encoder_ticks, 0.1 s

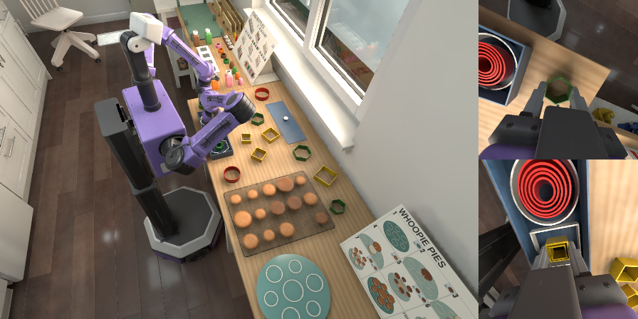R joints 124 4 63 116 -48 -66 34, 314 46 885, 0 0 -100, 99 -16 0, 39. L joints 155 48 11 130 -41 -70 -115, 348 276 884, -18 -2 -98, -8 100 0, 49. Torso joints 703. Base. Camera -15 -883 1928, 28 53 -80, 89 -46 0
3457,2095,2763,3373,1506,1298,2434,39,3812,2596,2172,3531,1583,1256,742,49,703,0,0,2048

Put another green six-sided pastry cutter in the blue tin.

3456,2094,2762,3373,1504,1299,2434,54,3812,2596,2172,3530,1583,1256,742,36,703,0,0,2048
